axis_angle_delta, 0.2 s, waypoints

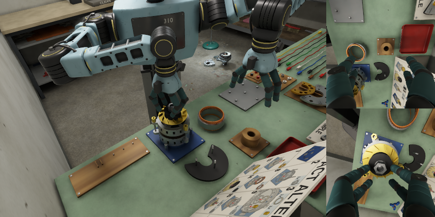R 399 -10 168, 0 -1 -100, 68 73 0, 42, tips 19 -29 131, 19 29 131, -19 27 131, -19 -27 131. L 432 245 219, 0 0 -100, 87 48 0, 108, tips 19 62 131, 19 -62 132, -19 -62 132, -19 62 131. Base. Camera 917 -51 611, -76 3 -65, 11 99 -9

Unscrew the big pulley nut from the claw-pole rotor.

right position: -1.1 -0.6 0.0; rotation: 0.01 0.01 -1.00 37.4; gripper: 4.2; thumb: 0.0 0.0 0.0; index: 0.0 0.0 0.0; middle: 0.0 0.1 0.0; ring: 0.0 -0.1 0.0
left position: 0.0 0.0 0.0; rotation: 0.63 0.78 -0.04 0.2; gripper: 10.9; thumb: 0.0 0.0 0.0; index: 0.0 0.0 0.0; middle: 0.0 0.0 0.0; ring: 0.0 0.0 0.0
base: 0.0 0.0 0.0
